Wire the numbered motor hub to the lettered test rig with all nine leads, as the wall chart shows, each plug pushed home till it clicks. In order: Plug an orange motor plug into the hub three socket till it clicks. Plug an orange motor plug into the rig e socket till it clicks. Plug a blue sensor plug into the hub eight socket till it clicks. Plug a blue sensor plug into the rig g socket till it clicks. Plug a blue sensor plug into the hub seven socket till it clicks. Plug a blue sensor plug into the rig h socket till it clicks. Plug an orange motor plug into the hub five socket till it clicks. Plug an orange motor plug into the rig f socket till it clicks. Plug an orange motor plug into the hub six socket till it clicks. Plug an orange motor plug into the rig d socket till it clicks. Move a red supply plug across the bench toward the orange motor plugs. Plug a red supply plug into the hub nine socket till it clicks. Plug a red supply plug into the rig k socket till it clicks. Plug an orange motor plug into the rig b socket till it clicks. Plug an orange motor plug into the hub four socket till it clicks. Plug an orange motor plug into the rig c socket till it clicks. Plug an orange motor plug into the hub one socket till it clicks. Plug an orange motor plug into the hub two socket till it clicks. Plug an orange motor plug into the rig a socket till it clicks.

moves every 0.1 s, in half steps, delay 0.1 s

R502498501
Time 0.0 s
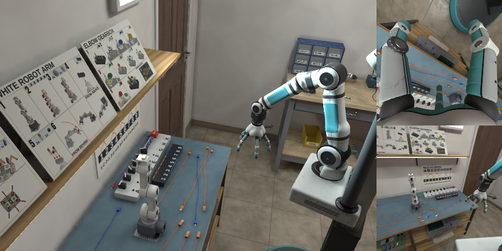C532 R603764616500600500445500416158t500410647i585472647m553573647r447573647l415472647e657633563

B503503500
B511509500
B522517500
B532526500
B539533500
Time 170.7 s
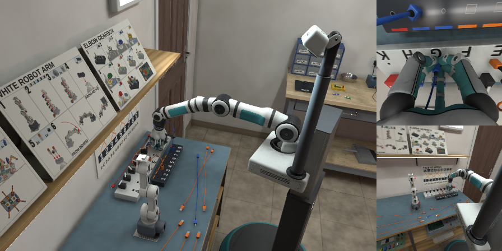C532 R468811669495600507404497471011t500487644i511496644m507510644r494515645l487492645e558707628

R506498500t500501500i499501500r500494498l503505498
Rt500499501i501500501m501501501r499496499l501504499
hold
hold
Rt500502499i497501498m498498498r501493497l504505497
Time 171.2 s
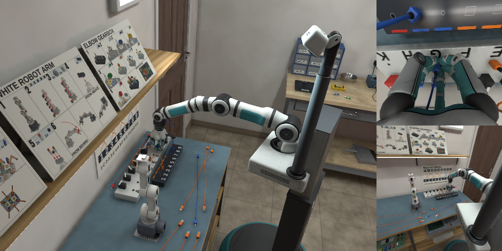C532 R469810669495600507404497471013t500486645i512496645m508511645r494515646l486492645e558707628

hold
hold
Rt500499500i501500500m500501500r499496498l502504499
Rt500496501i505499502m503503502r497499500l498503501
R504496501t500495502i507498503m504505503r496500501l496502502
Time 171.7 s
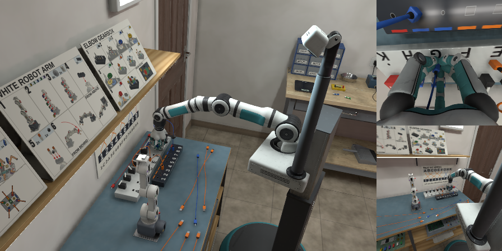C532 R469811669495600507404497471013t500486645i512496644m508511644r493515645l486492645e558707628

R504496500t500495501i507498502m504505502r495501501l495502501
R505498498t500495501i506498502m503505502r494501501l494502501
R506498496t500497501i503499501m502503501r494500501
R506498496t500496500i505498500m503504500r493503500l492501500
R506498496t500498500i502499500m501502500r495501500l495501500
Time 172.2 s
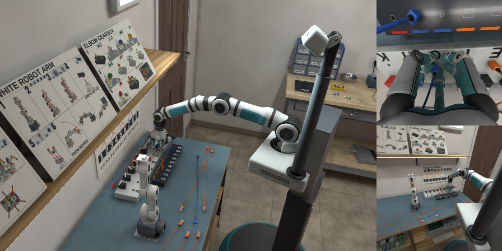C532 R469810668495600507404497471026t500479647i520494647m512517647r487518647l479493647e558705627

R505498498t500495500i505498500m503504500r494504500l492500500
Ri504499500r495504500l496499500
R504498500m502503500l499499500
Rr501501500
Rr503500500l502499500
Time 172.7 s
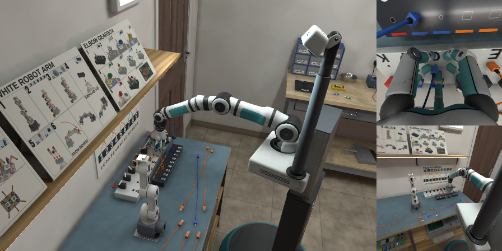C532 R470811668495600507404497471038t500474647i524492646m515521647r481522647l474492647e558704627

R499496502r503499500
R494492510r502499500
R488488519
R487486523
R491490518
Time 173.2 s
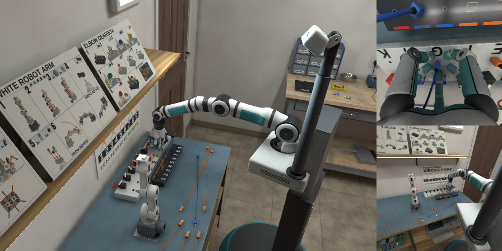C532 R467809672495600507404497471036t500474647i525492646m515521647r484521647l475492647e558710628

R496494509
hold
hold
Rt500503500i498501500m499498500r502498500l503501500
Rt500506500i496501500m497496500r503496500l505502500
Ri496501500r503496500l505502500
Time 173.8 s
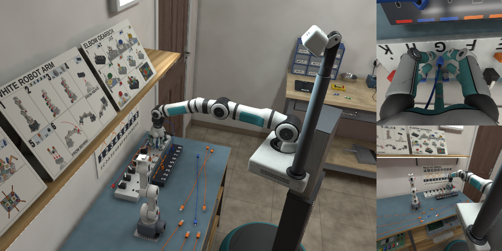C532 R466808673495600507404497471032t500477647i523493646m514520647r486520647l477492647e558713629

Rt500506500i495501500m497496500r503496500l505502500
Rt500506500i495501500m497496500r503495500l505502500
Rt500506500i495502500m497496500r503495500l505502500
Rt500506500i495502500m497496500r503495500l506502500
Rt500506500i495502500m497496500r504495500l506502500
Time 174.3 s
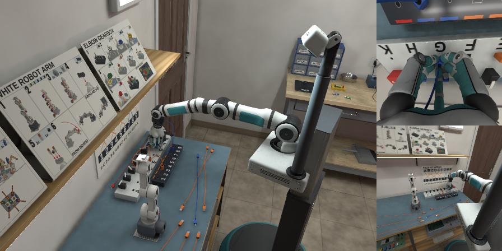C532 R466808673495600507404497471015t500486647i517495647m510514647r490513647l485495647e558713629

Rt500506500i499500500m497496500r504495500l506502500
Rt500500499m497495499r504495499l506502499
Rm497495500r501499499l502500499
Rt500511494i487504493m493491493r508490492l512503492
Rt500522487i473509482m485481483r515479482l525508482
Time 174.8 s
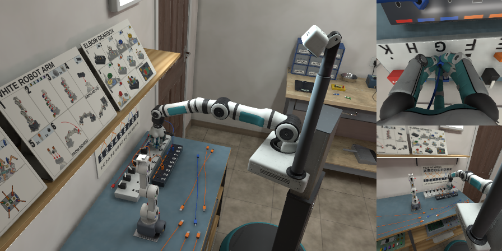C532 R466808673495600507404497471009t500487647i517495647m508510648r493510647l488496647e558713629

Rt500529481i464512472m480473472r520472472l534511471
Rt500522486i471509479m484477479r517477480l528508479
R503496499t500521487i471508480m485477480r516478481l526506481
Rt500521486i470508479m484476479r517477480l527506480
Rt500521487i471508480m485477480r516478481l526505481
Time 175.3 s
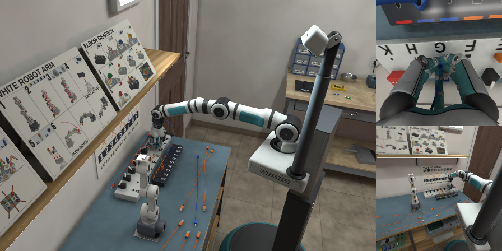C532 R466808673495600507404498471006t500490647i515496647m507510646r493509646l490498646e558713629

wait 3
Rt500523484i468509476m483475476r518476478l529506478
R503498499t500525481i465510472m482472472r519474474l532507474
Rt500528479i463511468m480470468r521471470l535508470
Ri462511468m480469468
Rl535507470
hold
R504502500
R504506500
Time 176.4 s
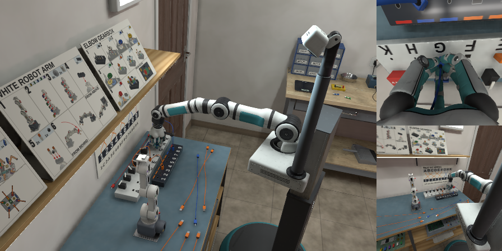C532 R466809672495600507404498471006t500490647i515496646m507510646r494509646l490498646e558712629

R505510498
R506512496
R506516496
R508520497
R508522497r521472471l535506471
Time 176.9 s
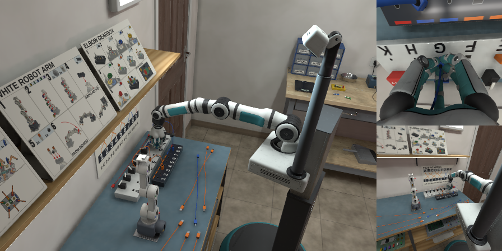C532 R466809672495600507404497471006t500490647i515496646m507510646r493508646l490498646e558713629

R506520496
R507518494
R507520494
hold
R508520495i463511469m479471469r522471468l535510468
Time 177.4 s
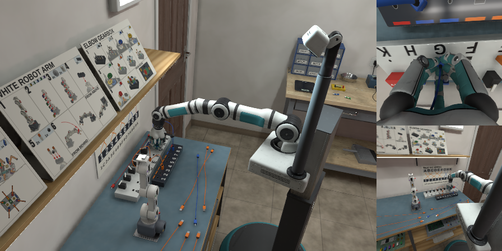C532 R467810672494600507404497471006t500490647i515496646m507510646r493508646l490498646e557714629

hold
hold
R505510498500500500500t500519487i474508482m486479482r516479481l525507481
R504500500t500505498i493502497m496494497r504494497l507502497
R502498501t500499500i500499500m500501500r499500500l499500500
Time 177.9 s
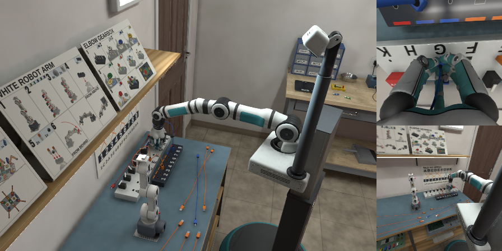C532 R466810673494600508404497471008t500489647i516496647m507511647r493509647l489498647e558712629

hold
R504500500t500500499i500500499m500500499r500500499l500500499
Rt500500499i500501499m500500499r500500499l500500499
R504498500t500497499i503500499m502502499r499502499l498499499
R504496500t500491499i507498499m505506499r497505499l494498499
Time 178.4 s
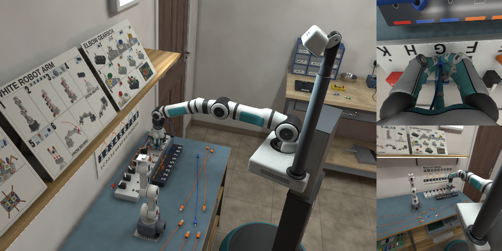C532 R466810673495600507404497471012t500487647i518495647m508513646r491511646l487497646e558712629

R504494500t500487499i511496499m508509500r495508500l491496500
R504492500t500489500i509496500m507509501r494509501l490496501
R504488500i505497501m504505501l492497501
R502480501t500499501i501499501m501501501
R502470501t500497500i503499500m502502500r497504500l495498500
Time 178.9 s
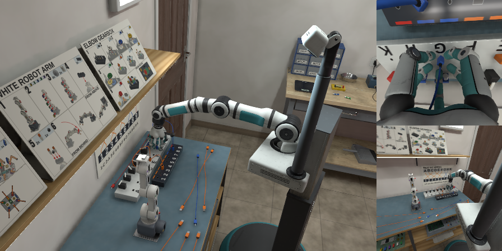C532 R466808673495600507404497471035t500474646i528491646m515521647r485520647l476493647e558710629

R507462498t500494500i505498500m504504500r496506500l493498500
R524448494i504499500l494498500
R540436490i502499500
R547430488i499500500m501502500
R548430486i499500500
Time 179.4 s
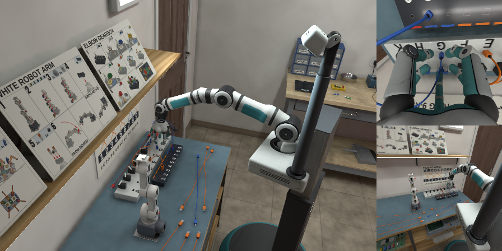C532 R473794671494600508404496471048t500468646i531490646m519525647r481526647l470490647e562689627

R548430486
R547432488
R547432488
R547432488
R548430486
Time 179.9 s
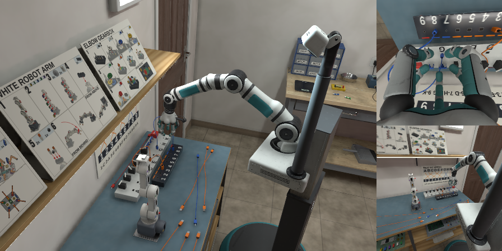C532 R485775667494600508404496471048t500468646i531490646m519526647r481526647l469490647e572667623

R547434488500498500500
R539446494504490500500
R533464498508482497500t500501500i499500500m499499500r501499500l501500500
R533488498510474495500t500503499i496501498m497496498r503496498l505501498
R539506498513468494500t500501500i499500500m499499500r501499500l501500500
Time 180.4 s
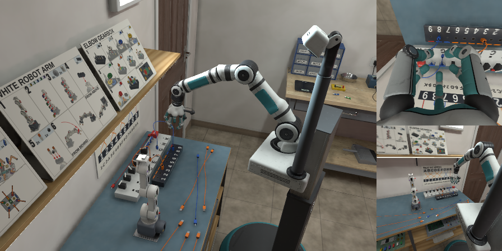C532 R496764665494599512409499458046t500469646i530490646m518525646r482525647l470491646e582655619

R540512496514466492500
R538512496513466490500i501500501r499501501
R536512495511466487500
R531508497510466487500
R530506499508466484500
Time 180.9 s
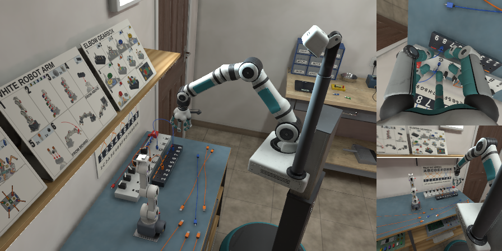C532 R505767664498598522428513432045t500469646i529490646m518525646r482525647l471491646e585651616

R528506500507468481500
R527506502507468481500
R525508501507468481500
R525512501508468479500
R525516501510468480500
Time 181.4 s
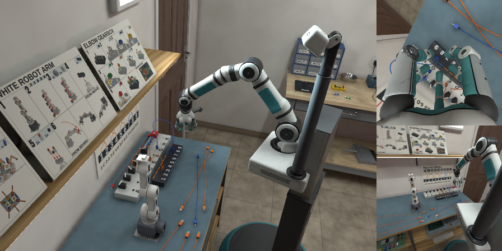C532 R513771665508595531459531414045t500469646i529490646m518525646r482525647l471491646e584651615

R523518500509468482500
R522520500507468481500
R523522500507468481500
R521522502509468482500
R521522502508468484500
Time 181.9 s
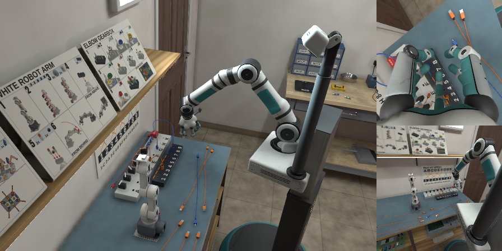C532 R518777665513590541493542410045t500469646i529490646m518525646r482525647l471491646e582652613

R519524501507468483500
R518524503507468481500
R518524503507466481500
R518524503505466481500
R518526503505468481500
